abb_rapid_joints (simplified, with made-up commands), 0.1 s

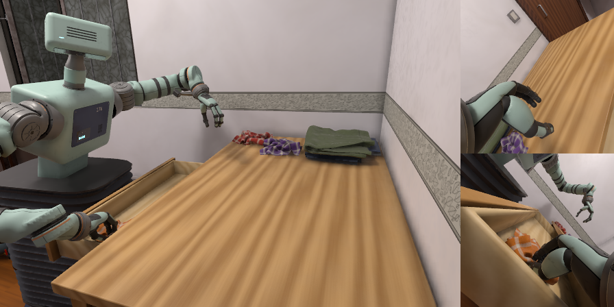R joints -5 66 5 117 137 -72 -59, 356 -286 710, 5 34 -94, 13 93 34, 0, tips 14 37 103, 17 51 106, 3 48 105. L joints 95 74 -59 121 91 -71 63, 550 117 933, 11 -8 -99, -83 54 -14, 44, tips 12 -11 104, 18 -67 105, 3 -68 105. Torso joints 115. Base. Camera 843 -876 1160, -22 93 -31, 98 21 -4
T_ROB_R: MoveAbsJ [-5.2,65.8,4.7,117.3,137.4,-72.4,-58.8], v10, fine, tool0;
T_ROB_R: g_MoveTo 0.0;
T_ROB_R: Set_thumb [14.3,37.0,102.6];
T_ROB_R: Set_index [16.6,50.8,105.5];
T_ROB_R: Set_middle [3.2,48.0,104.8];
T_ROB_L: MoveAbsJ [94.7,74.1,-58.9,121.5,91.5,-70.7,63.0], v10, fine, tool0;
T_ROB_L: g_MoveTo 43.8;
T_ROB_L: Set_thumb [12.1,-11.0,104.3];
T_ROB_L: Set_index [18.0,-67.4,105.2];
T_ROB_L: Set_middle [3.2,-67.6,105.2];
Set_torso [115.1];
Set_base [0.0,0.0,0.0];

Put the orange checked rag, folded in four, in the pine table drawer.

T_ROB_R: MoveAbsJ [-5.2,66.4,4.7,117.8,136.8,-72.0,-58.1], v30, fine, tool0;
T_ROB_R: g_MoveTo 11.1;
T_ROB_R: Set_thumb [12.6,27.2,104.5];
T_ROB_R: Set_index [17.6,50.8,105.5];
T_ROB_R: Set_middle [3.2,51.0,105.9];
T_ROB_L: g_MoveTo 44.2;
T_ROB_L: Set_thumb [12.3,-10.8,104.3];
T_ROB_L: Set_index [18.0,-67.1,105.2];
T_ROB_L: Set_middle [3.3,-67.0,105.2];
Set_base [0.1,0.0,0.0];
